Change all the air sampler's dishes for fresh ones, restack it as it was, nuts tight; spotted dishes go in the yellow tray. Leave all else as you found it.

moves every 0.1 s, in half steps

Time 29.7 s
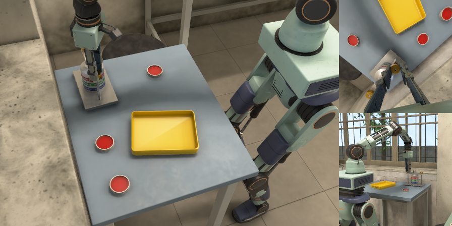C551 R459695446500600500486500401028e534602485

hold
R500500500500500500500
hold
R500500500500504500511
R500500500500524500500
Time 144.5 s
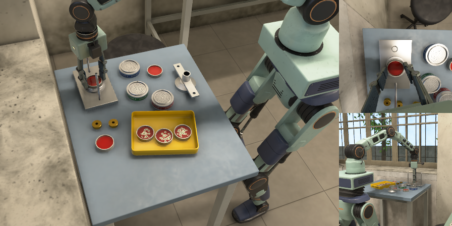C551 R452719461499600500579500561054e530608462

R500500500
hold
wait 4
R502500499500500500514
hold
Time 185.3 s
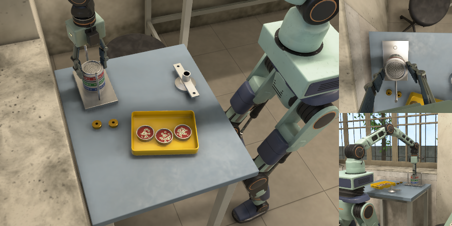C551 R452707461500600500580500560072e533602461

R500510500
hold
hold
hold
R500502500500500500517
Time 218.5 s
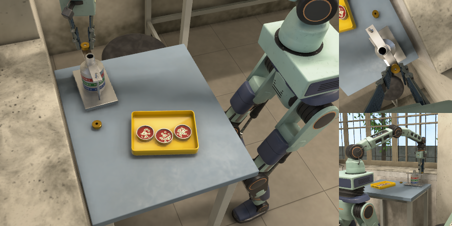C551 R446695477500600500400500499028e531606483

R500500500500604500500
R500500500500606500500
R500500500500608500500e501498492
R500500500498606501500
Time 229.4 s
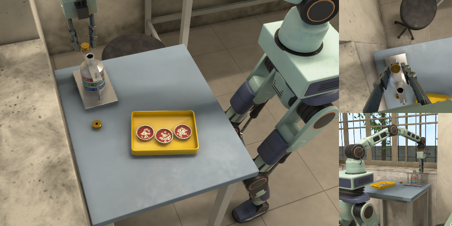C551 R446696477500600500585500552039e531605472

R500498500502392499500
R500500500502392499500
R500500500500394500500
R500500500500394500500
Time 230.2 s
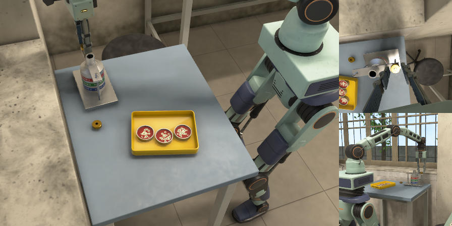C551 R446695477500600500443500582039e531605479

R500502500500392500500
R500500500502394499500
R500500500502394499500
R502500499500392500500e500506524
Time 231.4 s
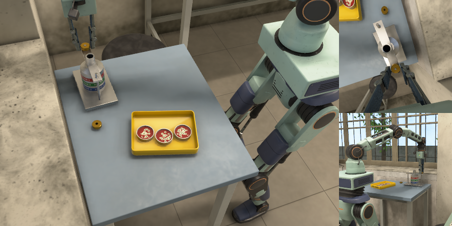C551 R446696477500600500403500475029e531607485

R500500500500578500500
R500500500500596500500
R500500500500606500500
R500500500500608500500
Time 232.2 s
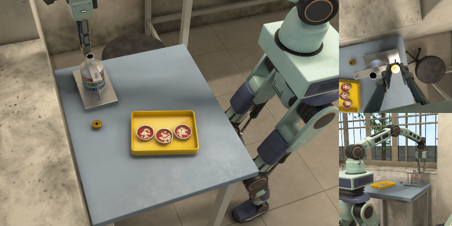C551 R446696477500600500467500595029e531605478

R500500500500606500500
R500500500500608500500
R498500501498608501500
R500500500498606501500
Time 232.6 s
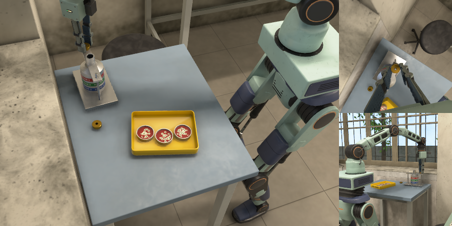C551 R446696477500600500546500589029e531605474

R500500500498606501500
R500500500498608501500
R498500501498606501500
R498500501500606500500
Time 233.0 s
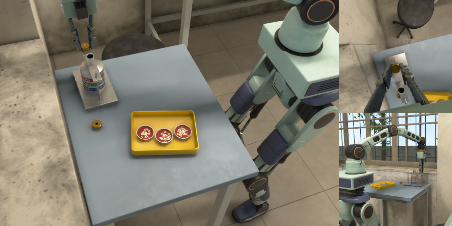C551 R446696477500600500596500529029e531606471

R501500502501608502500
R501500502501606502500
R501500502500606500500
R501500502500606500500
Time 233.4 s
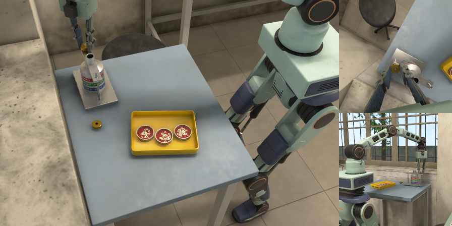C551 R446696477500600499587500451029e531606467

R501500502500608500500
R501500502500598500500
R500500500500562500500
R500500500500522500500
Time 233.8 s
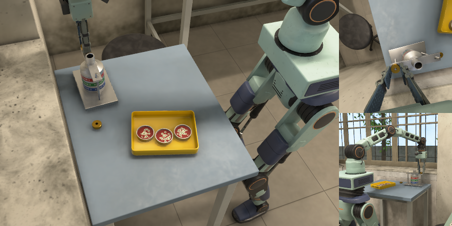C551 R446696477500600500538500407029e530607464

hold
hold
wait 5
R501502502500500500516
hold
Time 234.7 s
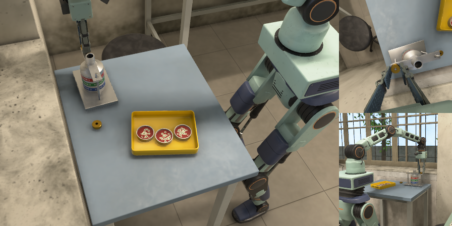C551 R446696477500600500536500407032e530607464

R500500500
hold
R499492498
R500478500
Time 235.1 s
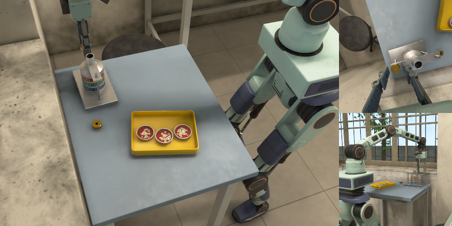C551 R446696477500600500536500407045e531607464

R500454500500490500500
R500430500500472500500
R504422483500446500500
R511430455502418499500
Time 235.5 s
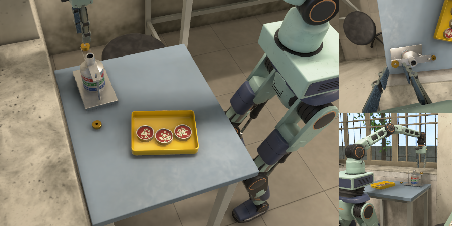C551 R446682476500600500556500417045e533602465

R518458426502398499503
R522494406500390500500
R525524401500392500500
R525534398502390499500e513484473
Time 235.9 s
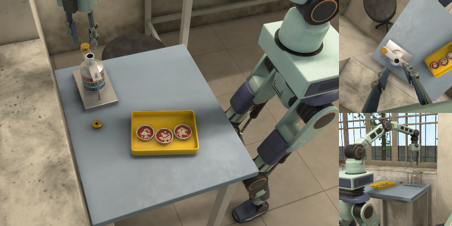C551 R450678460500600500596500472048e537595458

R525534401502390499500
R523536402500390500500
R523540402499390498500
R522546404499390498500
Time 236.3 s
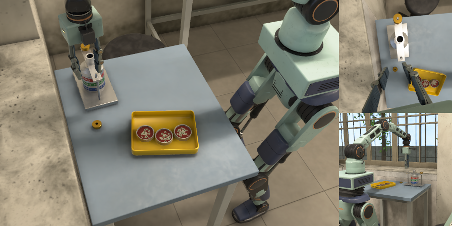C551 R456687436500600500579500561048e539595453

R520562419500390500500
R517580437500390500500
R510594460500394500500
R502602485500402500500
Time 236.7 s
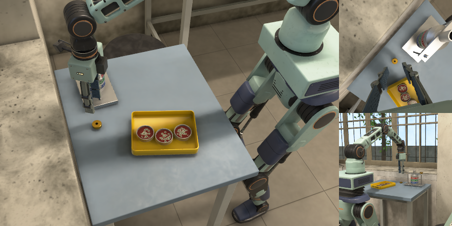C551 R459704421500600501509499600048e536601449

R500594497500422500500
R500572500497456500500
R500546500498480501500
R500524503
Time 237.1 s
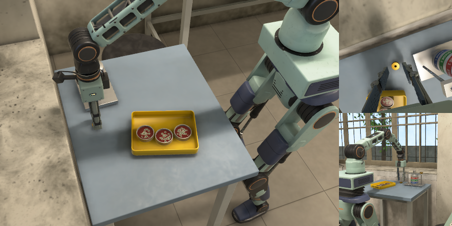C551 R459720421500600500470500595048e531610450

R500508500
hold
hold
R500500500
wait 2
R500502500
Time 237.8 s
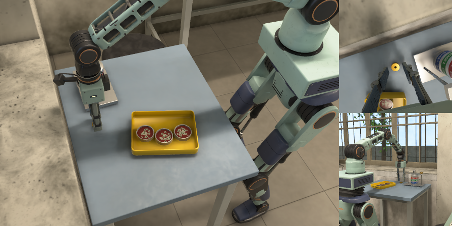C551 R459722421500600500469500595048e531610450

R500506500
R500510500
R500510500
R500510500
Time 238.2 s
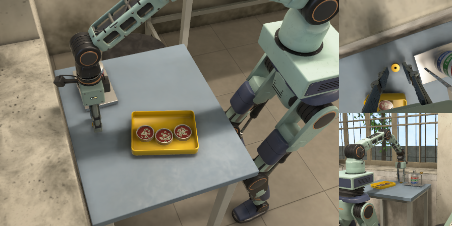C551 R459723421500600500469500595048e531611450

R500510500
R500512500
R500512500
R500508500
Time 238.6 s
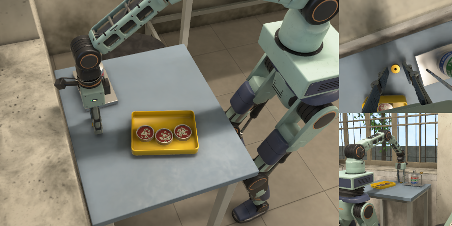C551 R459726421500600500469500595048e531613450

hold
R500500500500500500473
hold
hold
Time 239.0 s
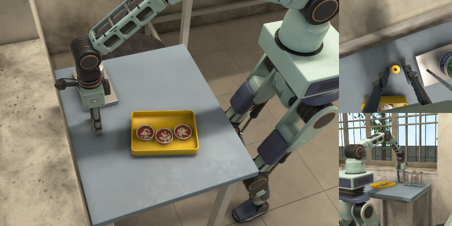C551 R459726421500600500469500595039e530613450

hold
hold
hold
hold
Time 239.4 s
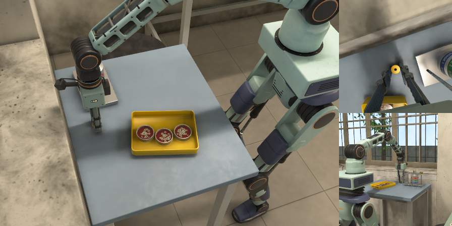C551 R459726421500600500469500595028e530613450

hold
R500486500500496500500
R500470500500490500500
R501448502500462500500
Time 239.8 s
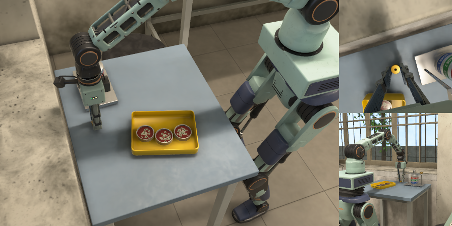C551 R459722421500600500462500593028e531611450

R501430502500430500500
R499422508502406499500
R500422518502394499500
R500426527500390497500
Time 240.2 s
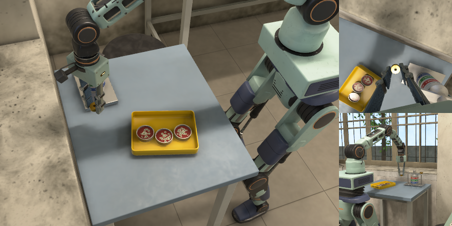C551 R459705424500600500410500544028e533603457

R499428535502390499500
R499432544500388500500
R500434548502388499500e508478557
R498436552502386499500e508482557
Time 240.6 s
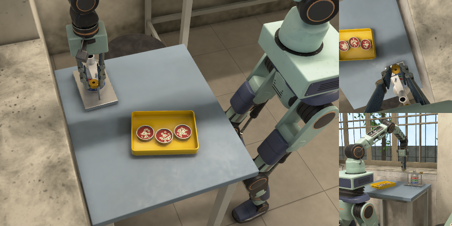C551 R459690433500600500408500462028e536596468

R496444554502388499500
R498468555500392500500
R499496554500402500500
R500526537500430500500
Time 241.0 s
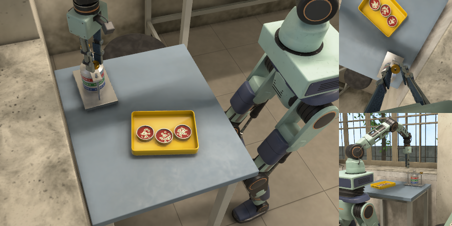C551 R459685445500600500460500408028e537594479

R499540514500462500500
R500532500502486499500
R500516497
R500506500
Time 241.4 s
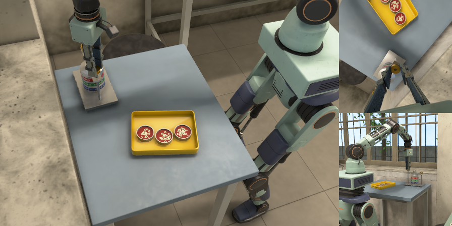C551 R459691445500600500470500405028e536597481

hold
R500500500
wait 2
R500502500
R500506500
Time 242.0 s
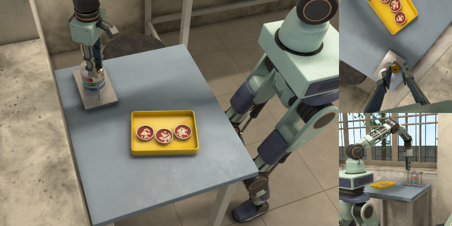C551 R459691446500600500469500405028e535597481

R502508499
R502508499
R500510500
R498510501
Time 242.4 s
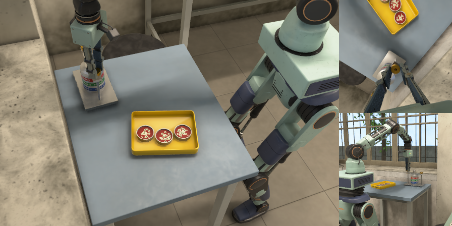C551 R459693445500600500469500405028e535598481

R500510500
R500508500
R500508500
hold
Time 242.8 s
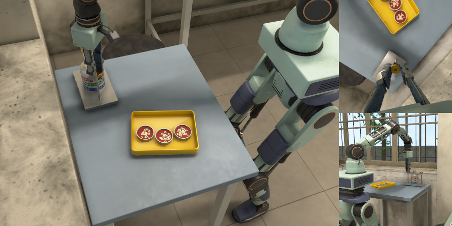C551 R459695445500600500469500405028e535598481

R500500500
hold
hold
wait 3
R500500500500524500500
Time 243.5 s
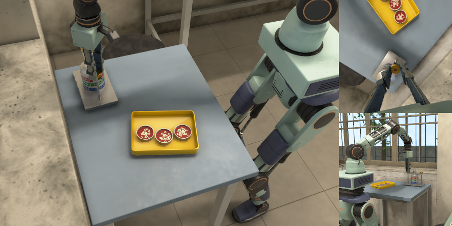C551 R459695445500600500467500406028e535598481

R500500500500552500500
R500500500500576500500
R500500500500594500500
R500500500500602500500
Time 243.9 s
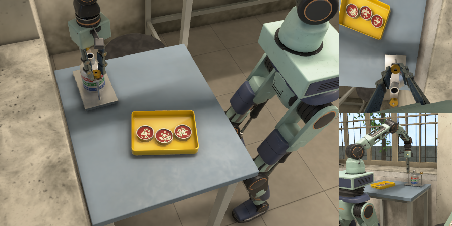C551 R459695445501600500419500442028e535596477

R500500500501602502500
R500500500501604502500
R500500500498604501500
R500500500498604501500
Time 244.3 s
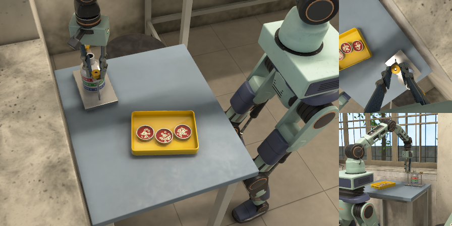C551 R459695445500600499401500517028e537594472

R500500500500604500500
R500500500500602500500
R500500500500602500500
R502500499500604500500
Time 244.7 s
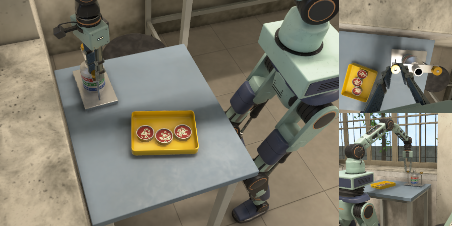C551 R459695446500600500442500581028e538593467

R502500499500604500500
R502500499500602500500
R502500499500604500500
R502500499500604500500
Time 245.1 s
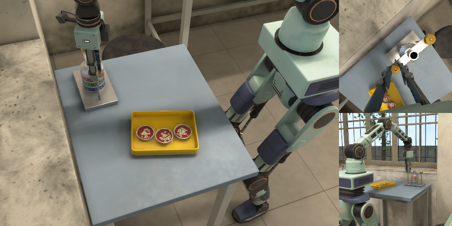C551 R459695446500600500516500599028e539592461

R502500499500604500500
R502500499498604501500e502500485
R502500499498604501500
R502500499498604501500
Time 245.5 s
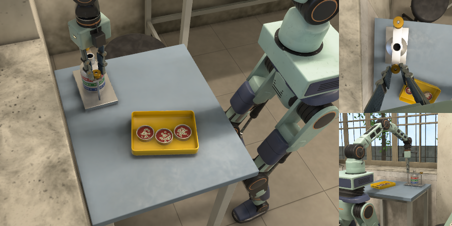C551 R459695446500600500581500558028e540592457

R502500499498602501500
R500500497498602501500
R500500497498604501500
R500500497498604501500
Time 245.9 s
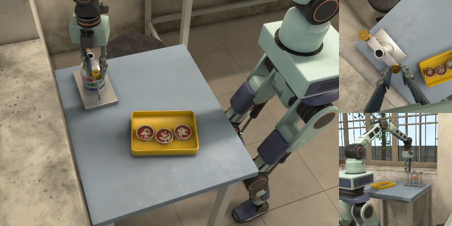C551 R459695446500600500599500484028e540593451

R500500497500602500500
R500500497500602500500
R500500497500596500500
R500500497500560500500
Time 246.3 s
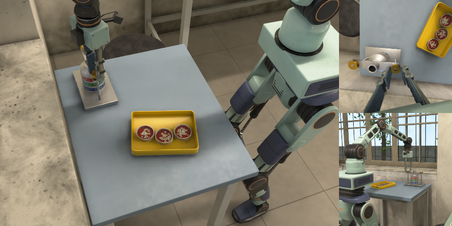C551 R459695446500600500563500423028e541594446

R500500497500522500500
hold
hold
R500500497498474501511
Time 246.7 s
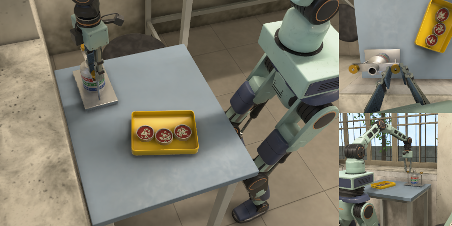C551 R459695446500600500562500421029e541595445

R500500497500446500500
R500500500500420500500
R498500501500402500500
R500500503500394500500
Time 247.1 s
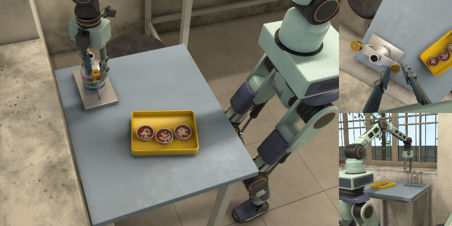C551 R459695445500600500596500474040e541593449

R500498500500394500500
R500500500500394500500
R500500503500396500500
R501500502500396500500
